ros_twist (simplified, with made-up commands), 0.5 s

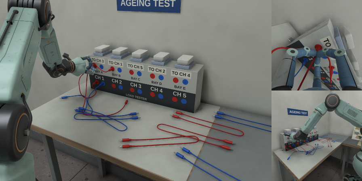R 595 423 150, 94 13 -30, 27 -84 47, 1, tips 0 -9 133, 5 3 130, -9 7 134. Base. Camera -153 -468 546, 71 56 -43, 61 -79 -3

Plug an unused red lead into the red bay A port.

twist: {linear: {x: 0.009, y: 0.001, z: 0.000}, angular: {x: 0.00, y: 0.00, z: 0.00}}
gripper: {position: 0.009}
thumb: {thumb_x: 0.000, thumb_y: 0.000, thumb_z: 0.000}
index: {index_x: 0.000, index_y: 0.000, index_z: 0.000}
middle: {middle_x: 0.000, middle_y: 0.000, middle_z: 0.000}
cmd_vel: {linear: {x: 0.000, y: 0.000}, angular: {z: 0.000}}
